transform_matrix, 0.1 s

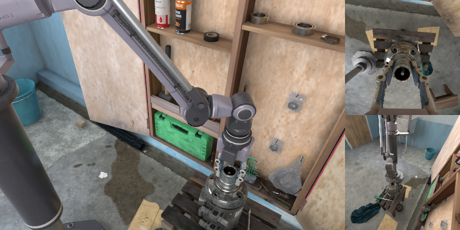R 575 -89 638, 3 2 -100, 77 -64 1, 42. Camera 364 -499 1197, 10 77 -63, 99 -14 0
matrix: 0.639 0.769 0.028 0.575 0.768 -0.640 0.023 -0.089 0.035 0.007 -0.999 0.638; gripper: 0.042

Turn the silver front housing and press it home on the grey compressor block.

matrix: 0.758 0.653 0.019 0.574 0.652 -0.758 0.021 -0.092 0.028 -0.003 -1.000 0.633; gripper: 0.033
